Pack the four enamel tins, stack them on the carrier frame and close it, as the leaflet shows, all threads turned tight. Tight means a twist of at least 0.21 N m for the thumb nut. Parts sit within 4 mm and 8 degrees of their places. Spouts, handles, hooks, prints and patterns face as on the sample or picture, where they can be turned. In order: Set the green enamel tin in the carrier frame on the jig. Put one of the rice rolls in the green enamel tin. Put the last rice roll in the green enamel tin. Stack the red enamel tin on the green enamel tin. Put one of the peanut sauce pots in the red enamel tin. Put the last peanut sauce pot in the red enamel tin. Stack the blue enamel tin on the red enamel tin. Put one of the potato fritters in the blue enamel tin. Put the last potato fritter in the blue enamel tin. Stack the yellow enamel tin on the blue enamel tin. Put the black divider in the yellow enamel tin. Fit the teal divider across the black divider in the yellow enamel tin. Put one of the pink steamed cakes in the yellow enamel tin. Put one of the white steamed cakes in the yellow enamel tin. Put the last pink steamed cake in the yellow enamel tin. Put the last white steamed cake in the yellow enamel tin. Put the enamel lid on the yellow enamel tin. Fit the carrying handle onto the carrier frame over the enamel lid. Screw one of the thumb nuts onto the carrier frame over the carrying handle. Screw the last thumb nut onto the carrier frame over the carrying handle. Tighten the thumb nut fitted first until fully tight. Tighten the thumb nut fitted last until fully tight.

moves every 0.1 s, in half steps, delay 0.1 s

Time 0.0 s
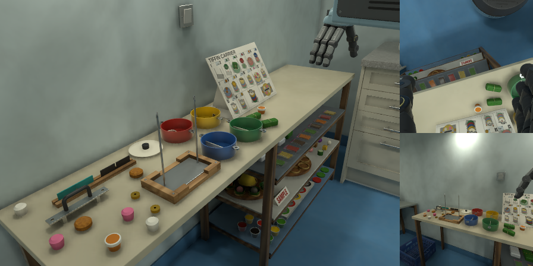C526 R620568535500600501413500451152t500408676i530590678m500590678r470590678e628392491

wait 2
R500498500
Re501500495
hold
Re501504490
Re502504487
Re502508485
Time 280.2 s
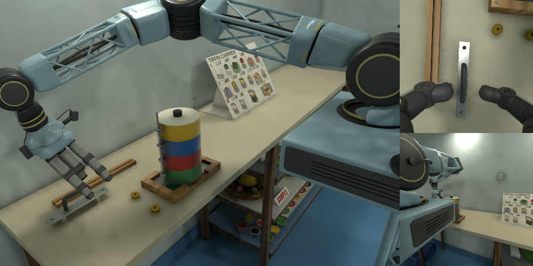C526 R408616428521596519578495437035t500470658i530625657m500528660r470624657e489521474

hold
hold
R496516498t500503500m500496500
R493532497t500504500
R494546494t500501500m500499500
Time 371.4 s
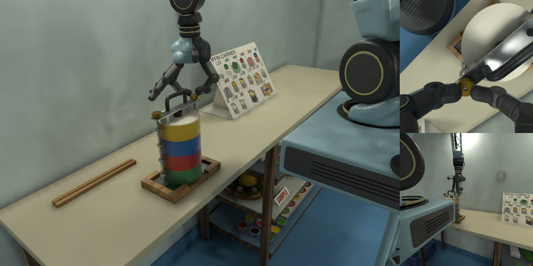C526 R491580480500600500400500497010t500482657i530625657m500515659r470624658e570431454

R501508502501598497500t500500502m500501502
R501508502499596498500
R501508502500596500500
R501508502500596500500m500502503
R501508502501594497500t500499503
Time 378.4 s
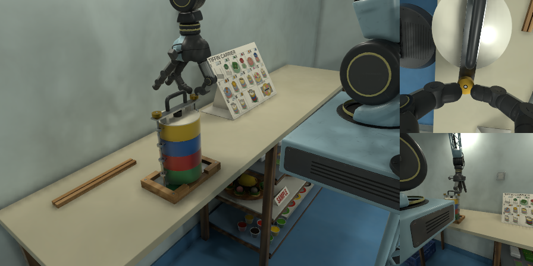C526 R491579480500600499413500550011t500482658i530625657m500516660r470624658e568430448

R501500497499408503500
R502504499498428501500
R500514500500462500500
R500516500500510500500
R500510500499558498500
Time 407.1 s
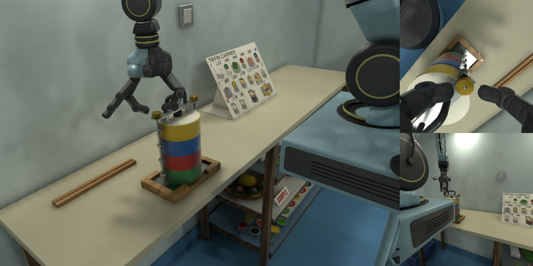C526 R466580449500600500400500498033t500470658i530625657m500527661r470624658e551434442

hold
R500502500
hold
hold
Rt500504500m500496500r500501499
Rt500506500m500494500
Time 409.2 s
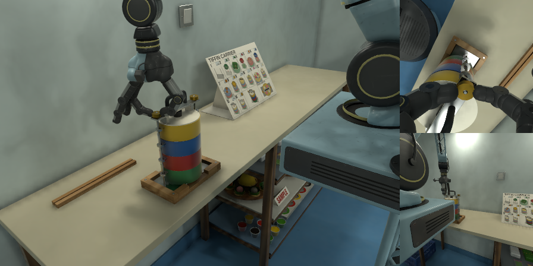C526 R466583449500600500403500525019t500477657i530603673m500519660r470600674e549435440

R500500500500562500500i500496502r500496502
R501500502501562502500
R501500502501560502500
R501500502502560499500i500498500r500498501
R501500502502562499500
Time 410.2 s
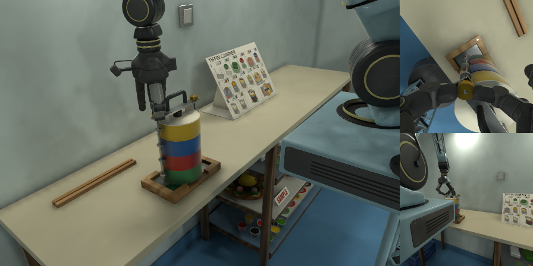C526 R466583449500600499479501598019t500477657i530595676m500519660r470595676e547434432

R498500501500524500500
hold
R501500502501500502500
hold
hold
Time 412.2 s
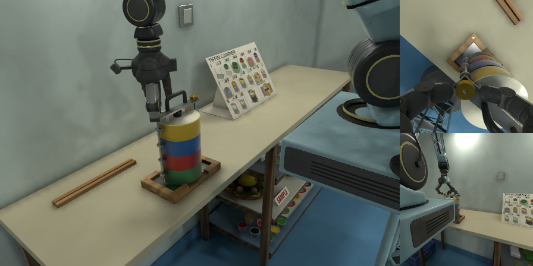C526 R466583449499600500495500600034t500470657i530623659m500527660r470622659e547434431

R498500501500444500500
R498500501500418500500
R500500500500408500500i500501499r500501499
R500500500500406500500e507502531
R499500498498404501500i500502498
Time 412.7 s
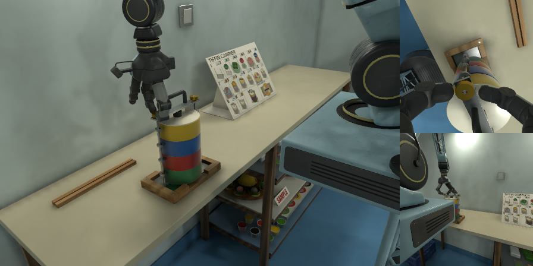C526 R466583449499600500447500585034t500470658i530623658m500527660r470624658e547434434

R500500500497404499500
R499498498500404500500
R499498498500404500500
R502500499498424501500
R501502502498460501500
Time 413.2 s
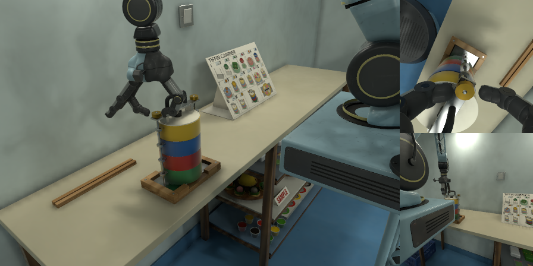C526 R466583449500600500401500515034t500470658i530623659m500527660r470623658e549435441

R500500500
hold
hold
Rt500503500i500502498m500497500
Rt500505500m500495500
hold
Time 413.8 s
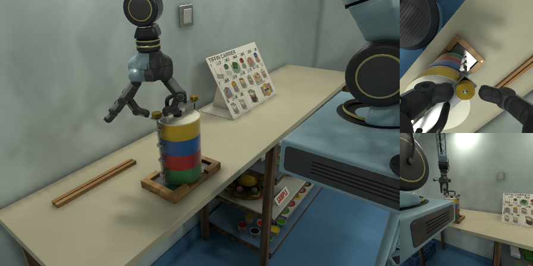C526 R466583449499600500400499497033t500471658i530623659m500527660r470623658e550435443

Rt500504500m500495500
Rt500498500m500495500
Rm500495500
Rt500501499m500496499r500501499
Rt500509496i500499500m500487493r500498502
Rt500515493i500496503m500479487r500494505
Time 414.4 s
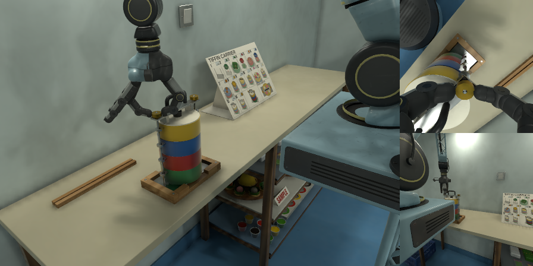C526 R466583449499600500400499497024t500473658i530622660m500520660r470623658e550435443

Rt500516492i500493506m500477485r500491507
Rt500516493i500494505m500475486r500490507
Ri500495503r500493505
Ri500495503
Ri500497502m500475485r500501499
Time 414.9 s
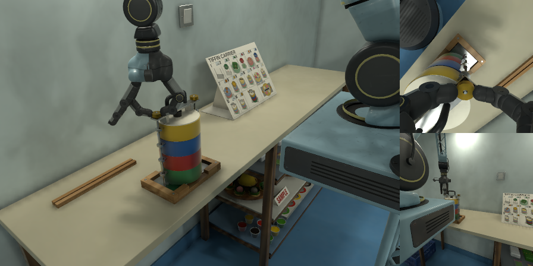C526 R466583449500600500400500497019t500476657i530613667m500519659r470609669e550435443

R500500500500514500500
R501500502500538500500
R501500502500556500500
R501500502500562500500
R501500502500562500500
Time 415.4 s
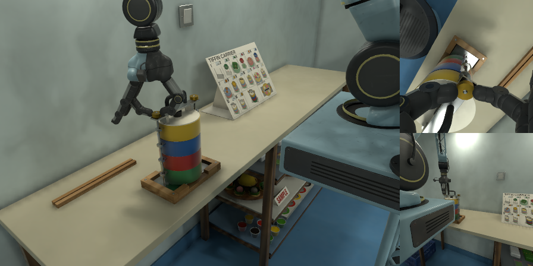C526 R466583449500600499402500520019t500476657i530606672m500519660r470603673e549435441

R501500502502560499500
R501500502503560501500
R501500502501562502500
R501500502501562502500
R501500502500562500500
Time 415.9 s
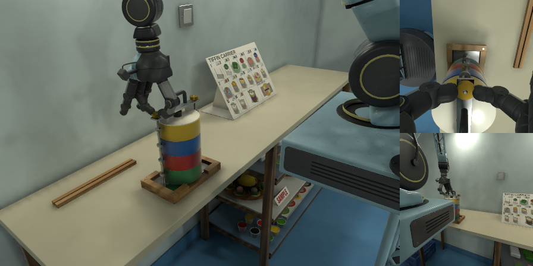C526 R466583449500600500427500568019t500476657i530606672m500519660r470603673e548434437

R501500502500562500500
R501500502502560499500
R501500502502560499500
R503500501502562499500
R503500501501548502500
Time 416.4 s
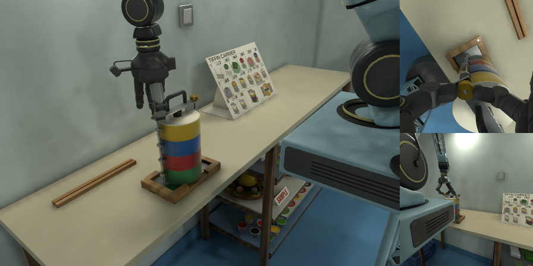C526 R466583449500600499474501596019t500476657i530606672m500519660r470603673e547434433

R501500502501524502500
R501500502
R501500502502500499500
hold
hold
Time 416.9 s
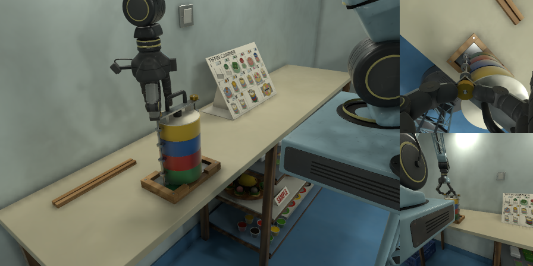C526 R466583449499600499495501600019t500476657i530606672m500519660r470603673e547434431

Rt500508496i500501499m500486493r500502499
Rt500500501i500501500m500499500r500501500
Rt500499500m500500501
Ri500502499m500501500
Rt500500499r500499500
Rt500499499m500501499r500500501
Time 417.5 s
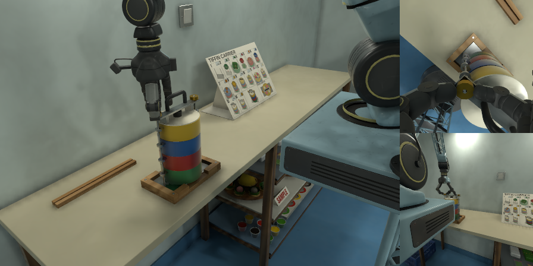C526 R466583449500600500495500600023t500474658i530606671m500520661r470604673e547434431

Rt500495500i500503498m500506499r500502499
Rt500494501i500510493m500508500r500512492
Rt500494501i500513490r500510493
Rt500498500i500512490m500503500r500515489
Rt500501500i500509492r500508494
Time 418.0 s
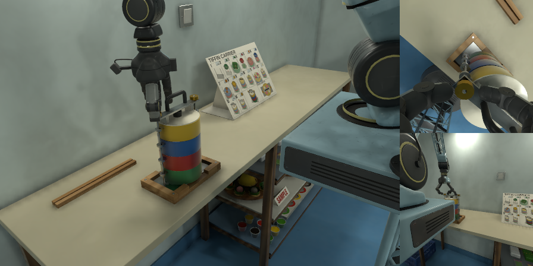C526 R466583450500600500495500600035t500469658i530615665m500527660r470612668e547434431

Ri500509492r500509493
Rt500502500i500508493r500507494
Ri500507494r500506495
R500500500500480500500i500503497
R500500500500444500500i500505496
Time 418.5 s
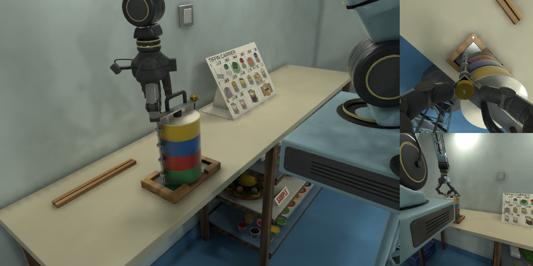C526 R466583449500600500494500600034t500470658i530620661m500527660r470623659e547434431

R500500500498416501500i500505496
R500500500498408501500i500503497
R499500498500406500500i500503497
R499500498500406500500i500502498
R499500498498406501500
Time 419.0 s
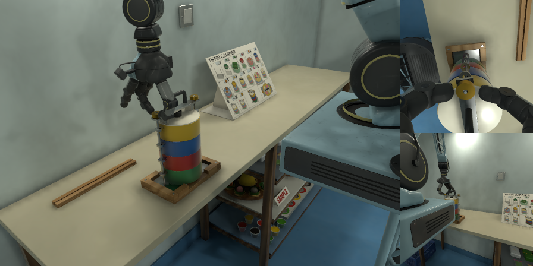C526 R466583449500600500427500569034t500470658i530623658m500527660r470625657e548434435

R500500500498406501500
R500500500500406500500
R500500500500422500500
R500500500500456500500
hold
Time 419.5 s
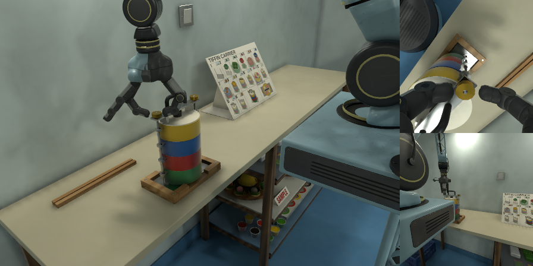C526 R466583449500600500400500499034t500470658i530625657m500527660r470625657e549435441

hold
Rt500501500m500499500
Rt500504500m500496500
Rt500505500m500495500
hold
Rt500503500m500495500
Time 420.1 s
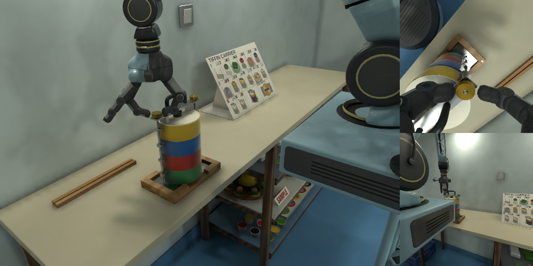C526 R466583449500600500400500497028t500473658i530625657m500525660r470625657e549435442

Rt500498500m500495500
hold
Rt500503498i500498502m500494497r500499501
Rt500510495i500493506m500485492r500496504
Rt500516492m500477486r500492507
Ri500492506m500477486r500491507
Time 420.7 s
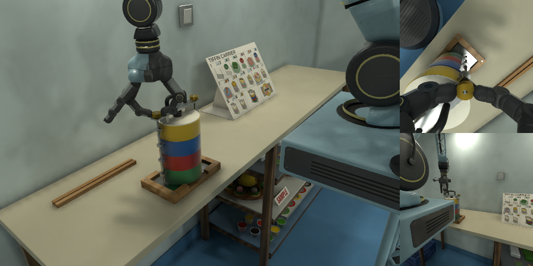C526 R466583449500600500400500497021t500475657i530621660m500519659r470623659e549435442

Rt500516493i500492506m500476486r500492506
Ri500492506r500492506
Ri500492505r500492505
Ri500492505m500475486r500492505
R500498500500504500500i500492505r500492505
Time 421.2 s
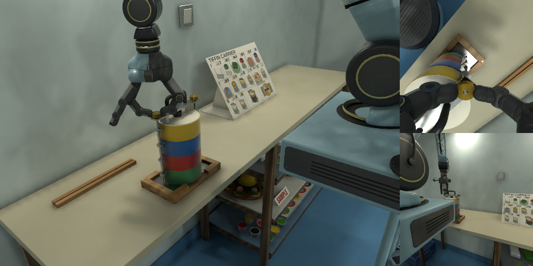C526 R466583449500600500400500497019t500477657i530609669m500519659r470610669e549435442

R500498500500510500500i500492505r500492505
R500500500500518500500i500492505r500493504
R500500500498524501500
R500500500500528500500
R500500500500528500500r500498501
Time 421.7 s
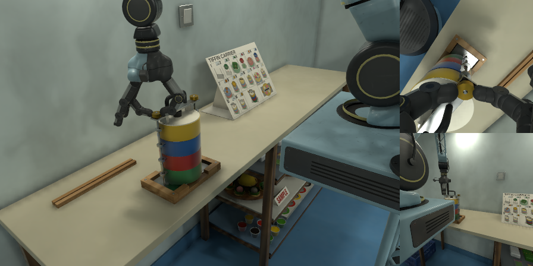C526 R466583449500600499401500511019t500477657i530599675m500519659r470600675e549435441

R500500500500528500500
R500500500501528502500
R500500500501528502500
R500500500500528500500
R501500502500528500500
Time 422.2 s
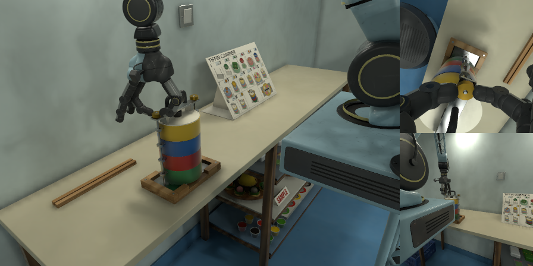C526 R466583449500600500406500535019t500477657i530598675m500519659r470598675e549434439

R501500502500528500500
R500500500500528500500
R500500500500528500500
R501500502500528500500e502498499
R501500502500528500500
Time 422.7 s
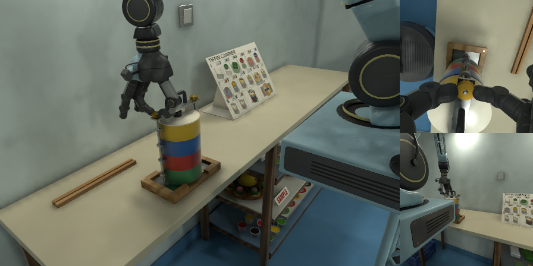C526 R466583449500600499418500557019t500477657i530598675m500519659r470598675e548434437

R501500502502528499500
R500500500502528499500
R500500500500528500500
R501500502501528502500
R501500502501528502500
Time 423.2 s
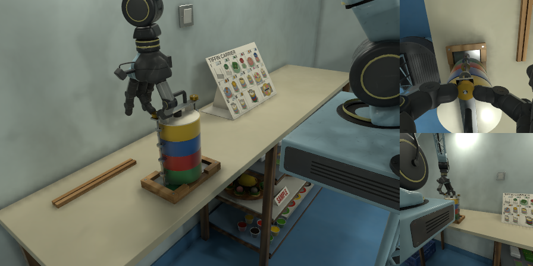C526 R466583449500600499435501576019t500477657i530598675m500519659r470598675e548434436

R500500500500528500500
R501500502500528500500
R501500502500528500500
R500500500500528500500
R501500502500528500500
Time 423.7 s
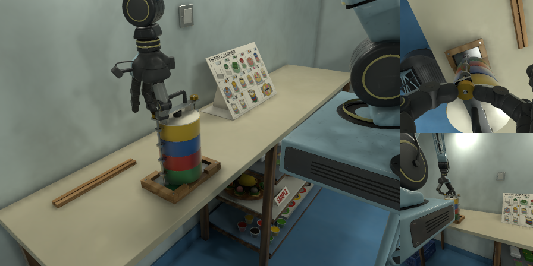C526 R466583449500600499455501589019t500477657i530598675m500519659r470598675e547434434

R501498502502528499500
R501500502502530499500
R501500502500528500500
R501500502501528502500
R501500502501528502500
